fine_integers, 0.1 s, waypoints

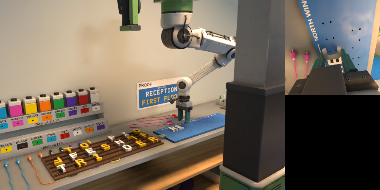R 512 -223 904, 0 0 -100, -100 -1 0, 49. Base. Camera -553 778 1406, 81 -54 -23, -56 -83 -2
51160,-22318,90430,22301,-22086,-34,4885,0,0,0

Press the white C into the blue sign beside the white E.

51217,-22302,89628,22403,-21955,-34,3905,2,2,2
